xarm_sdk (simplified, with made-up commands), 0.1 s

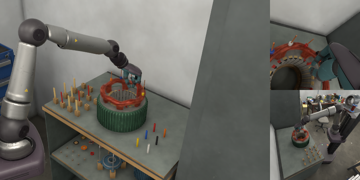R 623 128 211, 0 -3 -100, 99 -15 0, 0, tips 15 36 124, 16 56 125, 6 44 74, -10 40 66, -22 39 59. Base. Camera 18 -918 951, 43 72 -54, 88 -47 7
arm.set_servo_cartesian([623.3, 128.2, 210.8, 179.8, 1.9, 81.1])
arm.set_gripper_position(0)
arm.move_thumb(15.2, 35.7, 123.9)
arm.move_index(16.1, 55.7, 125.5)
arm.move_middle(6.3, 43.6, 73.7)
arm.move_ring(-10.1, 40.1, 65.8)
arm.move_little(-21.5, 38.9, 59.1)
base.move(0.0, 0.0, 0.0)

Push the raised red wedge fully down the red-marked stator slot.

arm.set_servo_cartesian([622.9, 127.2, 195.4, 179.7, 1.7, 81.3])
arm.move_thumb(15.2, 36.9, 123.9)
arm.move_index(16.0, 56.3, 125.4)
arm.move_middle(6.3, 43.3, 72.6)
arm.move_ring(-10.2, 40.2, 65.4)
arm.move_little(-21.3, 38.4, 59.4)
